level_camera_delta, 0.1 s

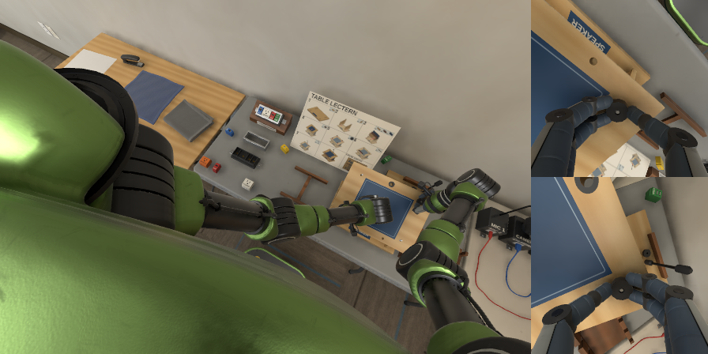R 603 847 272, 18 94 30, 72 -33 61, 16, tips 0 -16 144, 12 16 145, -12 17 145. L 315 904 252, 17 94 29, -98 21 -8, 16, tips 0 16 143, 12 -17 145, -12 -16 145. Base. Camera 1792, 0 91 41, 100 0 0

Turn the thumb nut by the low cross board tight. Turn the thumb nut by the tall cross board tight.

R500498502513569522485t500528485i500480491m500480491 L499500500513569522485t500475487i500522490m500520491 B500500500
